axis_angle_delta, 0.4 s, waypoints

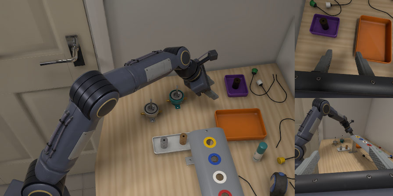R 380 -66 313, -5 99 -9, 98 7 17, 110. L 459 668 102, 55 25 -80, 40 -92 -1, 51. Base. Camera 469 -49 999, -19 56 -81, 96 29 -3

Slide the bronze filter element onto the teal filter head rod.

right position: 0.0 -0.1 0.0; rotation: 0.46 -0.68 -0.57 0.1
left position: -5.4 -14.6 -1.0; rotation: -0.12 0.18 -0.98 10.2; gripper: 5.1
base: 0.0 0.0 0.0
